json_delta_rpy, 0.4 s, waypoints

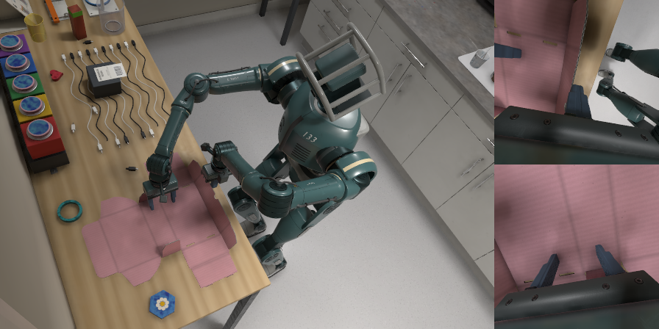R 558 -59 16, 0 17 -98, 100 2 0, 70. L 371 -36 73, 7 0 -100, -100 -3 -7, 0. Base. Camera 801 602 1415, -36 -42 -83, -89 43 17

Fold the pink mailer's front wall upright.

{"right": {"position": {"x": -2.4, "y": -0.1, "z": -9.2}, "rotation": {"roll": -0.3, "pitch": 0.7, "yaw": 0.8}, "grip": 0.64}, "left": {"position": {"x": 40.7, "y": 1.8, "z": -8.5}, "rotation": {"roll": 0.9, "pitch": -19.1, "yaw": -0.2}, "grip": 0.01}, "base": {"forward": 0.0, "left": -0.2, "turn_left": 0.0}}
